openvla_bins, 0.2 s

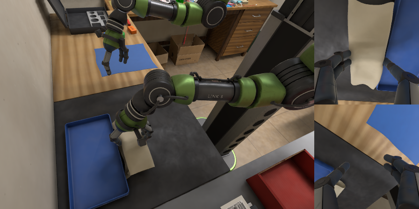R -173 -166 675, -11 62 77, 44 -66 60, 80, tips 0 -49 145, 12 48 147, -12 48 146. L -84 115 540, -10 62 78, -93 23 -30, 70, tips 0 45 145, 12 -42 147, -12 -42 147. Base. Camera 558, 11 -63 -77

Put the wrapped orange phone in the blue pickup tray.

128 128 128 128 128 128 161 128 128 128 128 128 128 128 128 128 123 131 127 128 131 127 111 128 128 128 128 128 128 128 128 128 128 128 128
